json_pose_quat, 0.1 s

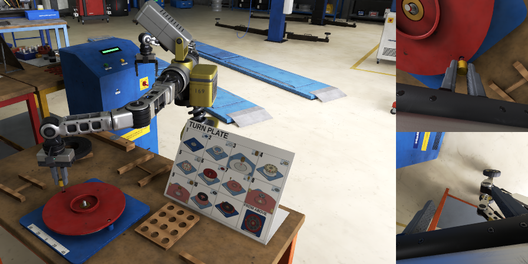R 341 -322 182, 1 0 -100, -97 -26 0, 104. L 309 680 94, 0 0 -100, 98 18 0, 18. Base. Camera -359 1551 793, 18 -87 -45, -98 -21 1
{"right": {"position": [0.341, -0.322, 0.182], "rotation": [0.000, -0.794, 0.608, -0.003], "gripper": 0.104}, "left": {"position": [0.309, 0.680, 0.094], "rotation": [0.002, -0.641, -0.767, 0.000], "gripper": 0.018}, "base": [0.000, 0.000, 0.000]}

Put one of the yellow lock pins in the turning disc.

{"left": {"position": [0.310, 0.678, 0.092], "gripper": 0.000}}
